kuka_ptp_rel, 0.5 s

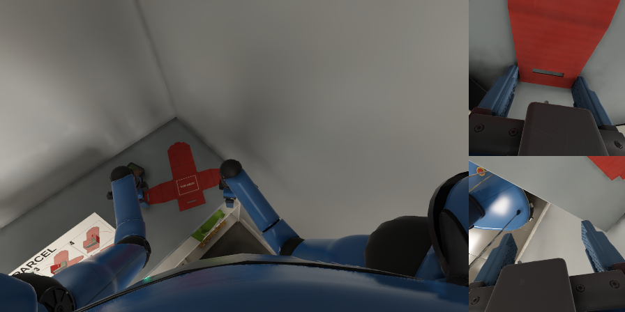R joints -27 4 95 0 -98 -48, 416 -41 936, 0 0 -100, 97 -25 0, 89. L joints 19 14 68 0 -82 -98, 487 359 862, 0 0 -100, -98 -19 0, 75. Torso joints 845. Base. Camera 98 -10 1757, 53 -7 -85, -14 -99 0

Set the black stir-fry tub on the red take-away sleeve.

R: PTP_REL {A1 0.06, A2 0.14, A3 -0.22, A4 0.02, A5 0.03, A6 -0.05}
L: PTP_REL {A1 -2.83, A2 2.55, A3 -3.71, A4 0.12, A5 1.07, A6 -15.12}
L: GRIP(69.6)
